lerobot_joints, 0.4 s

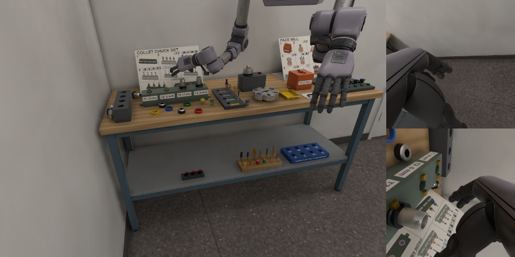R joints -17 10 100 -57 -87 27, 259 -489 998, -54 -66 -53, 77 -64 1, 96, tips 15 -10 123, 26 104 125, 5 104 125, -11 40 66, -27 38 59. L joints 20 -3 102 -3 -85 -1, 567 256 1085, 0 0 -100, -100 0 0, 96, tips 15 12 123, 26 -105 124, 5 -106 125, -16 -106 122, -40 -102 103. Torso joints 635. Base. Camera 1277 313 1357, -70 -51 -49, -57 82 -5
{"right_j1.pos": -17.1, "right_j2.pos": 9.6, "right_j3.pos": 100.1, "right_j4.pos": -56.6, "right_j5.pos": -86.7, "right_j6.pos": 27.5, "right_grip.pos": 100, "right_thumb_x.pos": 15.3, "right_thumb_y.pos": -10.3, "right_thumb_z.pos": 123.4, "right_index_x.pos": 25.8, "right_index_y.pos": 104.1, "right_index_z.pos": 124.7, "right_middle_x.pos": 5.0, "right_middle_y.pos": 103.9, "right_middle_z.pos": 125.3, "right_ring_x.pos": -11.3, "right_ring_y.pos": 40.2, "right_ring_z.pos": 66.1, "right_little_x.pos": -27.1, "right_little_y.pos": 37.7, "right_little_z.pos": 59.0, "left_j1.pos": 20.0, "left_j2.pos": -2.9, "left_j3.pos": 101.7, "left_j4.pos": -2.7, "left_j5.pos": -84.6, "left_j6.pos": -0.6, "left_grip.pos": 100, "left_thumb_x.pos": 15.0, "left_thumb_y.pos": 12.0, "left_thumb_z.pos": 123.1, "left_index_x.pos": 25.9, "left_index_y.pos": -105.4, "left_index_z.pos": 124.4, "left_middle_x.pos": 5.0, "left_middle_y.pos": -106.2, "left_middle_z.pos": 125.3, "left_ring_x.pos": -16.1, "left_ring_y.pos": -106.3, "left_ring_z.pos": 121.7, "left_little_x.pos": -39.7, "left_little_y.pos": -102.0, "left_little_z.pos": 103.2, "t1.pos": 634.7, "forward.pos": 0.0, "left.pos": 0.0, "turn_left.pos": 0.0}

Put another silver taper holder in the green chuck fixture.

{"right_j1.pos": -17.3, "right_j2.pos": 9.3, "right_j3.pos": 100.3, "right_j4.pos": -56.7, "right_j5.pos": -86.7, "right_j6.pos": 27.3, "right_grip.pos": 100, "right_thumb_x.pos": 15.5, "right_thumb_y.pos": -10.1, "right_thumb_z.pos": 123.3, "right_index_x.pos": 25.4, "right_index_y.pos": 104.3, "right_index_z.pos": 125.4, "right_middle_x.pos": 5.0, "right_middle_y.pos": 104.1, "right_middle_z.pos": 125.3, "right_ring_x.pos": -11.5, "right_ring_y.pos": 40.5, "right_ring_z.pos": 65.7, "right_little_x.pos": -27.2, "right_little_y.pos": 37.9, "right_little_z.pos": 58.6, "left_j1.pos": 19.7, "left_j2.pos": -2.6, "left_j3.pos": 102.0, "left_j4.pos": -2.5, "left_j5.pos": -84.8, "left_j6.pos": -0.6, "left_grip.pos": 100, "left_thumb_x.pos": 15.0, "left_thumb_y.pos": 12.0, "left_thumb_z.pos": 123.1, "left_index_x.pos": 25.9, "left_index_y.pos": -105.4, "left_index_z.pos": 124.4, "left_middle_x.pos": 5.0, "left_middle_y.pos": -106.2, "left_middle_z.pos": 125.3, "left_ring_x.pos": -16.1, "left_ring_y.pos": -106.3, "left_ring_z.pos": 121.7, "left_little_x.pos": -39.7, "left_little_y.pos": -102.0, "left_little_z.pos": 103.2, "t1.pos": 634.7, "forward.pos": 45.7, "left.pos": -32.8, "turn_left.pos": 0.0}
